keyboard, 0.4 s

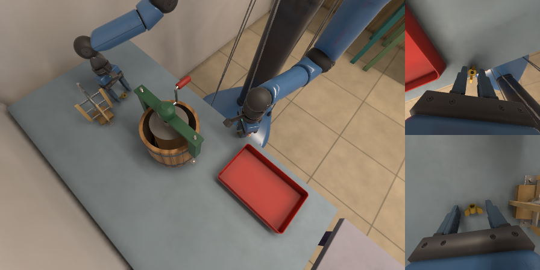R -314 722 521, 29 94 -18, -51 0 -86, 60. L 195 711 345, 0 100 0, -20 0 98, 26. Base. Camera 739, 4 91 42, 100 -5 0

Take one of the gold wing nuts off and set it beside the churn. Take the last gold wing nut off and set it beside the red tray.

R> x59
